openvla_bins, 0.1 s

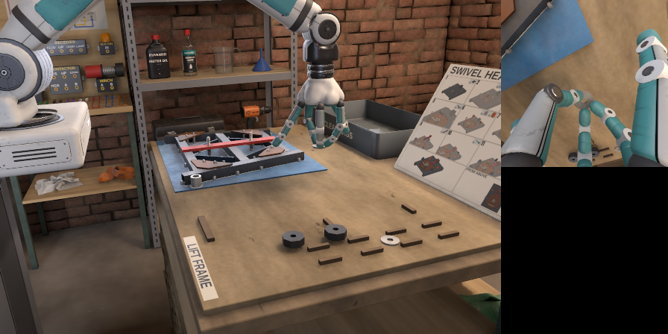R 165 -62 997, 4 95 32, 44 27 -86, 17, tips 0 -16 145, 100 -32 139, 10 12 146, -10 14 145, -101 -33 139. Base. Camera 394, -4 -94 -33

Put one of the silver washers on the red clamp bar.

118 123 143 129 130 130 4 128 129 127 127 128 128 127 127 127 128 127 128 128 128 128 128 128 128
